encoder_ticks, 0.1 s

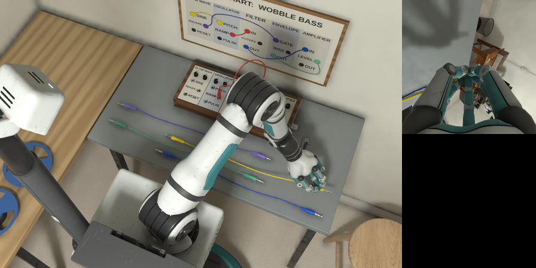R joints 21 50 113 -83 45 -168, 449 -333 878, -14 -70 -70, -69 -44 57, 4, tips 0 -13 147, 7 -4 144, 5 7 144, -5 7 144, -17 3 147. Torso joints 767. Base. Camera -238 -257 2347, 43 22 -88, 41 -91 -3
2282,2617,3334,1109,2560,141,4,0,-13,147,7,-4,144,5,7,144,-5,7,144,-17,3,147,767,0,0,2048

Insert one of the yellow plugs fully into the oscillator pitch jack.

2281,2604,3338,1121,2563,127,0,0,-1,140,-2,1,138,-1,-1,138,1,-1,138,2,0,138,767,0,0,2048
